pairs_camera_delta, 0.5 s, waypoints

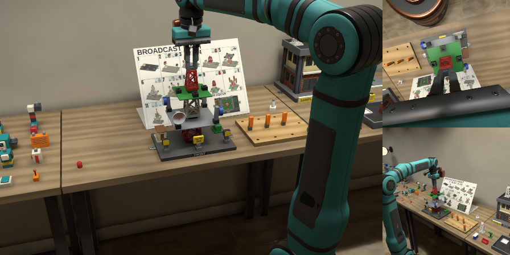R 0 -196 1250, 1 88 48, -96 14 -24, 13. Camera 707, 0 -88 -48

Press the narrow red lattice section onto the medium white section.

position x=+0 y=-1 z=-2 rotation rx=+0.2 ry=+0.0 rz=+0.0 grip=+19
